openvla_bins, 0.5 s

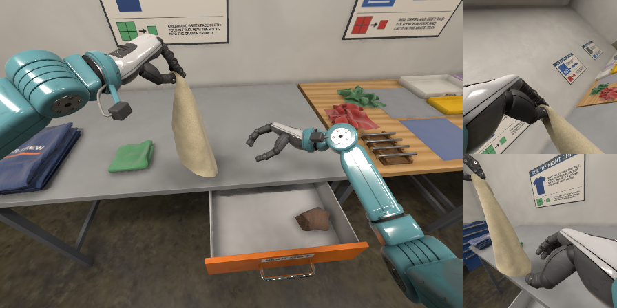R 70 -13 577, -79 55 27, -34 -76 55, 45, tips 15 17 124, 21 77 125, 4 77 126. L -118 -174 434, 43 7 90, -35 93 10, 0, tips 16 -39 124, 22 -50 126, 4 -44 124. Base. Head -6 46. Camera 1407, 0 -70 -72

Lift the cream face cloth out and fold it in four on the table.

127 124 133 122 120 120 121 128 128 128 128 128 128 128 128 128 135 136 122 123 166 171 0 128 128 128 128 128 128 128 128 128 128 128 128 128 128
